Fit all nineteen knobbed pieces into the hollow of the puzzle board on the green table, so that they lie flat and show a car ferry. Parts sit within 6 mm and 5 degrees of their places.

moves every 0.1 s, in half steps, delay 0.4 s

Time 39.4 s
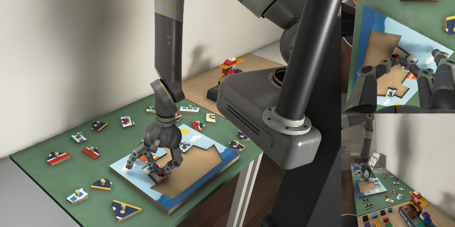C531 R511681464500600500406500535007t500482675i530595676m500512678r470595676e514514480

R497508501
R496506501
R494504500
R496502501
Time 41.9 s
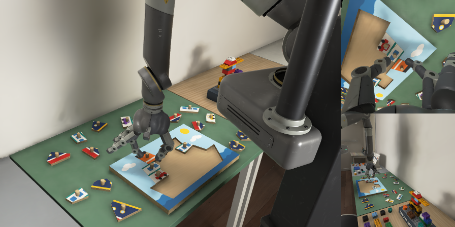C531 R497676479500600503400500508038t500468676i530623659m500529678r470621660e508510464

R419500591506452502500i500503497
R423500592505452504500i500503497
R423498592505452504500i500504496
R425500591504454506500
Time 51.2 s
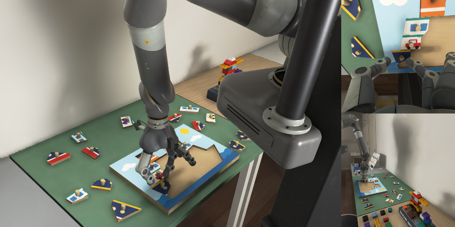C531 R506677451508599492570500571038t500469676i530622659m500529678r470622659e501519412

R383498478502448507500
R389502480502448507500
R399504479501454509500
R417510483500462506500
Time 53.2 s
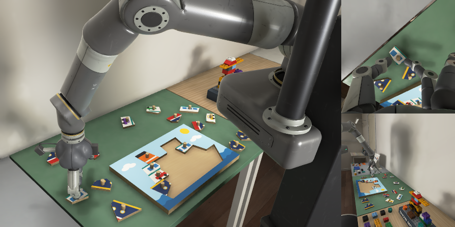C531 R450685441500600500489500599029t500473676i530624657m500524678r470624657e497537405

R500502500t500504500m500496500
Rt500504500m500495500
Rt500504500m500495500
Rt500504500m500495500
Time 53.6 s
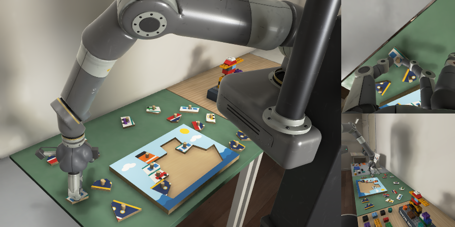C531 R450687440500600500489500599018t500477676i530624657m500518678r470624657e497539406

R500498500t500499500m500499500
R500492500t500503499i500499501m500494498r500498501
R502484501t500506497i500496504m500489495r500493506e505490491
R507476504t500510496i500491507m500486493r500492506
R518470510i500491507m500487494r500492506
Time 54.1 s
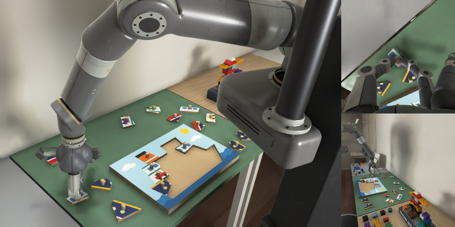C531 R450688441500600500489500599010t500481676i530624657m500514679r470624657e497538406

R534464524500502500500i500492506r500492506
R552460539i500492505r500492505
R573466552500504500500i500492505r500492505
R588476559i500492505r500492505
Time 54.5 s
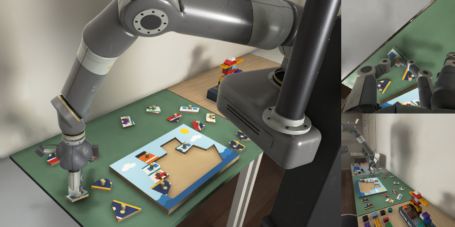C531 R451684441500600500489500599007t500481675i530618663m500512677r470617663e498534405

R598488567500504500500i500492505r500492504e504454569
R603496570500504500500i500492505r500492504
R605500571501504498500i500492504r500493504
R602500572499504497500
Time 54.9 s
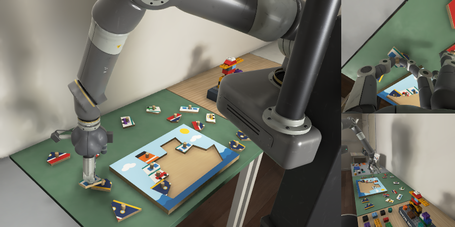C531 R464676450499600500491500600007t500482675i530608669m500512677r470608669e500521415

R599500569499504497500r500496503e521474621
R596500566500504500500i500497501r500496502e528480619
R590502558500504500500
R580504552
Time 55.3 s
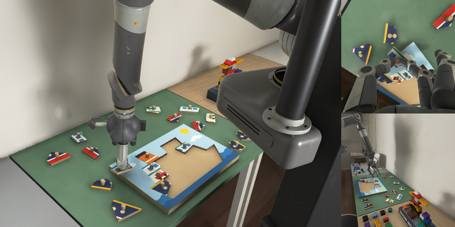C531 R487675466499600500494500600007t500482675i530599675m500512677r470599674e502512438

R561510539501502498500
R542516527
R526518517
R513516511
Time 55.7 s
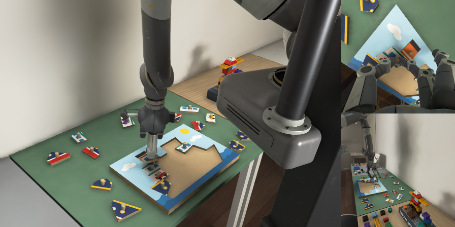C531 R507675480499600500497500600007t500482675i530595676m500512677r470595676e507510459

R504514506
R500512500
R499508497
R500504500
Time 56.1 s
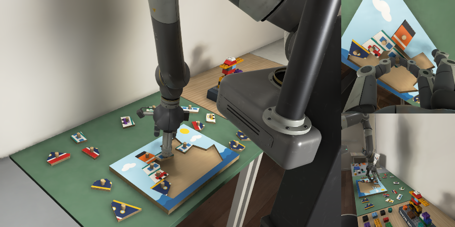C531 R515679485500600500498500600007t500482675i530595676m500512677r470594676e504515460

hold
R500500500
hold
hold
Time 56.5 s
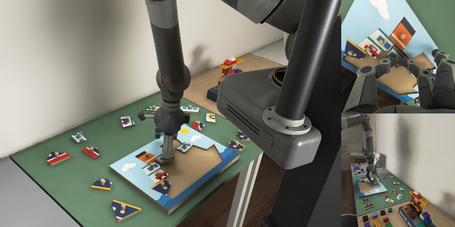C531 R516681486500600500498500600007t500482675i530595676m500512677r470594676e503517460

R499502502499502502500
R499506504
R499510502
R500512500
R498510499
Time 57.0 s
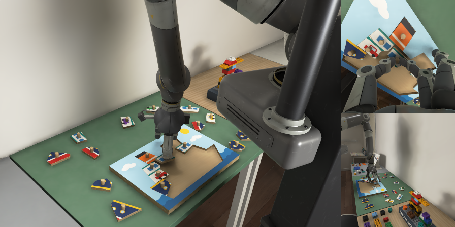C531 R516681486500600500498500600007t500482675i530595676m500512677r470594676e503517460

R497508501
R496506501
R494504500
R494502500
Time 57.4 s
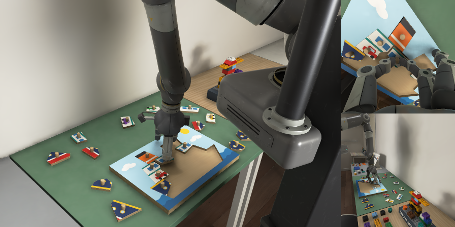C531 R515683486499600500499500600007t500482675i530595676m500512677r470594676e502520460

R496502499
hold
hold
hold
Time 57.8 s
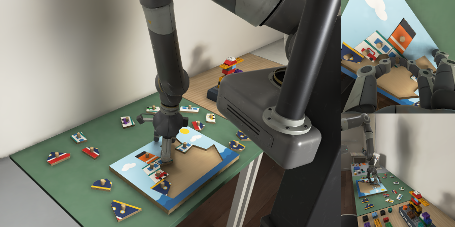C531 R514685486499600500499500600007t500482675i530595676m500512677r470594676e501521460

R498498499t500505499m500493498
Rt500499500m500499500
Rt500498500m500501500
Rt500497500m500502500
Rt500496499m500503499
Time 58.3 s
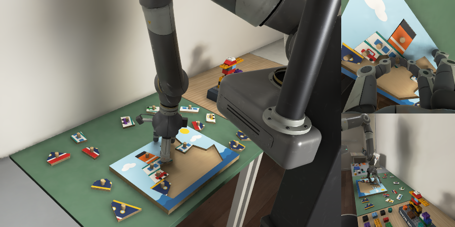C531 R514685486500600500499500600007t500482675i530595676m500512677r470594676e501521460

R500498500t500492500i500509496m500510500r500509496
R502490501t500489500i500517491m500514500r500517491
R501482503t500492501i500517490r500517490
R501474511500494500500i500516489m500507500r500516489
